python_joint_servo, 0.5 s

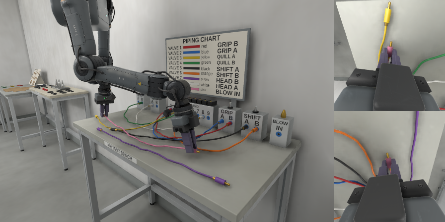R joints 1 3 21 81 9 -69 12, 437 -451 33, 18 -17 -97, -66 -75 1, 13. L joints -8 18 -88 102 59 -91 149, 30 28 39, -15 12 -98, 87 48 -8, 14. Torso joints 665. Base. Camera 311 -1080 344, 7 96 -26, 100 -8 -3
right.servo_j([0.012, 0.052, 0.364, 1.415, 0.151, -1.207, 0.218])
right.gripper.move(0.013)
left.servo_j([-0.139, 0.310, -1.544, 1.773, 1.022, -1.595, 2.594])
left.gripper.move(0.014)
torso.move(0.665)
base.move(0.000, 0.000, 0.000)

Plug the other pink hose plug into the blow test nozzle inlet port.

right.servo_j([0.017, 0.157, 0.241, 1.526, 0.095, -1.300, 0.119])
right.gripper.move(0.000)
left.servo_j([-0.275, 0.296, -1.237, 1.978, 0.877, -1.587, 2.300])
left.gripper.move(0.000)
